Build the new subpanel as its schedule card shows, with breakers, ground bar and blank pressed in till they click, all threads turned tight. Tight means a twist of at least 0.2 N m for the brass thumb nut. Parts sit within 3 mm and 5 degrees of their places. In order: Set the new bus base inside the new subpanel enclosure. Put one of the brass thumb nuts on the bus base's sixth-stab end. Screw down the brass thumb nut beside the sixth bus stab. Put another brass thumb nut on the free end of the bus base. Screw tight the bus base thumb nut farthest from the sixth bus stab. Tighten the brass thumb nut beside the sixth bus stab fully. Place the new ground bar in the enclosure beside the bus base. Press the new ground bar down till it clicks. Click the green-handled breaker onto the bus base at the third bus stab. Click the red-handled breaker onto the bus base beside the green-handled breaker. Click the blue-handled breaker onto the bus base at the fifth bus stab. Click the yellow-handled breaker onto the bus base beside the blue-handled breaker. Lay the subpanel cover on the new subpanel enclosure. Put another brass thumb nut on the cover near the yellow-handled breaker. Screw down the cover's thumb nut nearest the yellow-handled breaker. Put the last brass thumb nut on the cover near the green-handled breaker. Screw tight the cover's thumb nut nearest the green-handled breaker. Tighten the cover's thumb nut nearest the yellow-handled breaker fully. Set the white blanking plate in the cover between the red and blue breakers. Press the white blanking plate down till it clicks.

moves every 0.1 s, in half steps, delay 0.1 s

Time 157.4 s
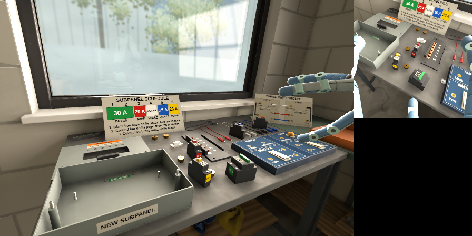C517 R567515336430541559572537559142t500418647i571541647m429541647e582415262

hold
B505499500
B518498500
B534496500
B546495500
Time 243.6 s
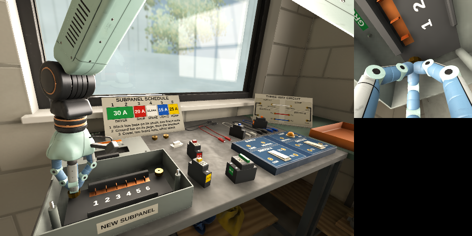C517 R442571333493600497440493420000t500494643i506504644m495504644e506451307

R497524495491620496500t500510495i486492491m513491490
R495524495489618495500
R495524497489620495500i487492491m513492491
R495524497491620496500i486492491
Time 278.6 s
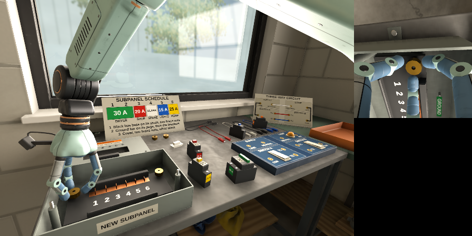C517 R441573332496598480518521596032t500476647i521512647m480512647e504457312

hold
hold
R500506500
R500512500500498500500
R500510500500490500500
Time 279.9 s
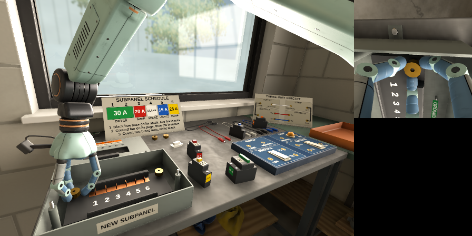C517 R442574332498598480509521597023t500480647i516509647m482508648e503459312

Rt500506497i492496496m507498496
Rt500514493i482490490m517492490
R500502500t500521489i474485483m525487484
Rt500522488i472484481m527486482
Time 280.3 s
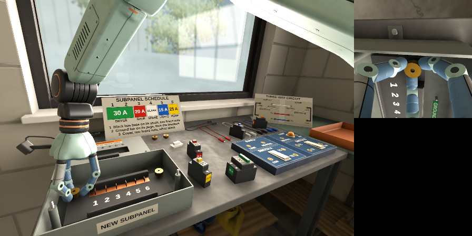C517 R441574332498598480509521597019t500482646i515509646m484507646e503459312

R500502500500502500500m526487483
R500504500500508500500t500521489
R502506500498512500500i474485482m527487483
R502506500498514500500
R502504500500516500500
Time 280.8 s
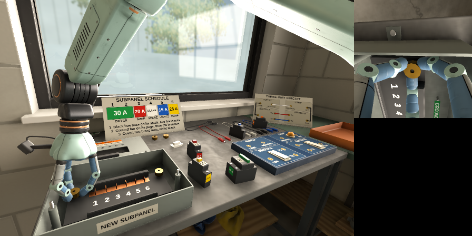C517 R441575332497598480514521597018t500482646i515507646m484507646e503459312

R500504500500516500500
R500504500500514500500i472488482m525486484
R500504500500514500500
R500504500498516500500
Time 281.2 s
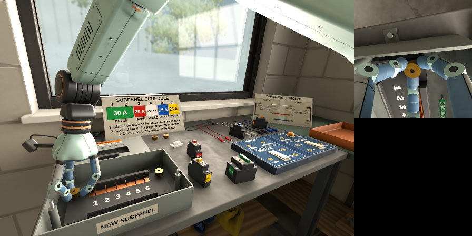C517 R442575332495598480525520595018t500482646i516506646m486508646e504458312

R500504500498516500500i471490482m524484484
R500504500500514502500
R500504500500514502500i470492482m522482484
R500504500500516500500
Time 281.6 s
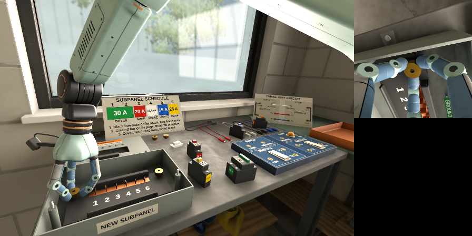C517 R442575332492598481534521592018t500483646i516505646m486509646e505457312

R500504500500516500500
R500504500500516500500i469493482
R500504500498516500500i468494482m521480485
R500504500498516500500
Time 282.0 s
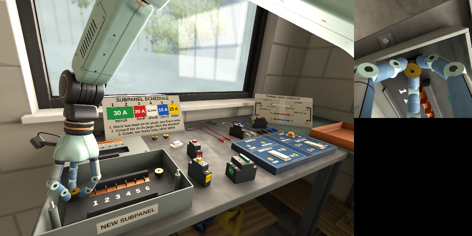C517 R442575332490598482544521587018t500483646i517504646m486510645e505456312

R500504500500516500500
R500504500500514500500t501521489i467496481m520479484
hold
hold
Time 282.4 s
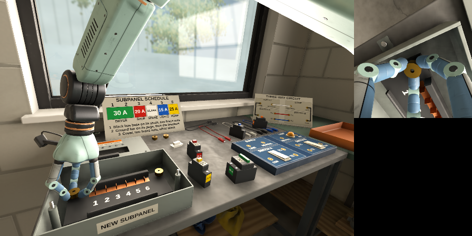C517 R442575332489598483552521583018t500483646i517504646m486510645e506455312

hold
R498502500500474500500t500511495i482496492m511490494
R498500500500452500500t500501500i500499500m501500500
R498500500498464502500t500498500i502500500m499502500
